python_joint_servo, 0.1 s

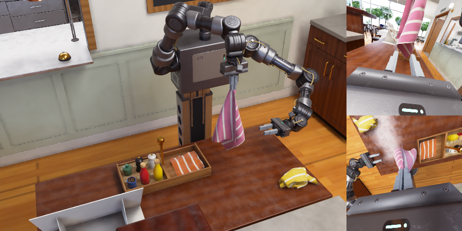R joints 149 -2 -132 81 -57 65 -10, 512 -65 458, 1 1 -100, -1 -100 -1, 2. L joints 52 49 -80 94 -2 46 58, 513 122 162, 3 -100 9, -100 -3 0, 32. Torso joints 765. Base. Camera 1726 -731 1272, -78 25 -57, 33 94 -4
right.servo_j([2.605, -0.036, -2.303, 1.412, -0.996, 1.127, -0.172])
right.gripper.move(0.002)
left.servo_j([0.912, 0.851, -1.393, 1.643, -0.039, 0.809, 1.020])
left.gripper.move(0.032)
torso.move(0.765)
base.move(0.000, 0.000, 0.000)

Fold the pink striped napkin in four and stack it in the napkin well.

right.servo_j([2.605, -0.036, -2.303, 1.412, -0.996, 1.128, -0.173])
right.gripper.move(0.004)
